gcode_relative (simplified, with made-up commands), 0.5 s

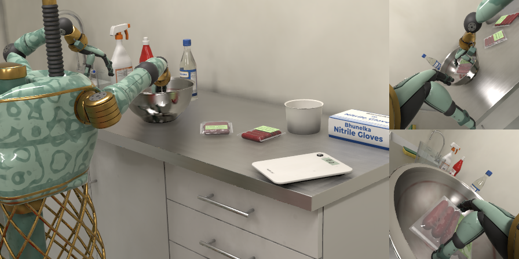R 513 153 70, 2 24 -97, 78 60 17, 81, tips 13 -14 101, 18 94 101, 4 92 105. L 325 215 185, 3 0 -100, -100 0 -3, 81, tips 13 10 103, 18 -89 104, 3 -89 105. Camera -809 -1564 588, 63 73 -28, 75 -66 -4

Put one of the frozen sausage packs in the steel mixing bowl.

T1 G91 G1 X0.2 Y0.0 Z-11.0
T1 M100 (thumb) 0.3 -15.8 -4.4
T1 M100 (index) 0.4 12.6 -4.5
T1 M100 (middle) -0.5 11.4 -2.7
T2 G91 G1 X-0.1 Y0.0 Z0.0
